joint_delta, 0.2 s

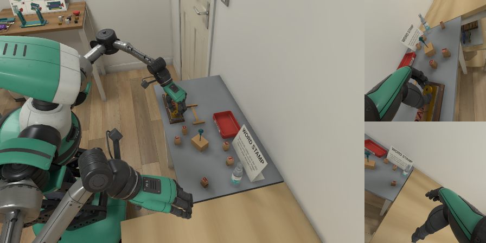R joints 105 83 -43 115 -92 95 -151, 491 -359 226, 0 0 -100, 100 0 0, 96, tips 15 -12 123, 21 106 124, 4 106 125, -13 107 122, -28 104 102. L joints 128 63 -103 115 90 -53 14, 557 153 45, -1 0 -100, -76 65 1, 18, tips 16 -29 124, 23 -63 125, 6 -62 125, -10 -43 56, -22 -42 51. Torso joints 90. Camera 520 -605 765, 6 69 -72, 99 -10 -1

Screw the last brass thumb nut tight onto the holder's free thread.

L501500500501500499502485t500498500i500501500m500501500r500500500l500500500
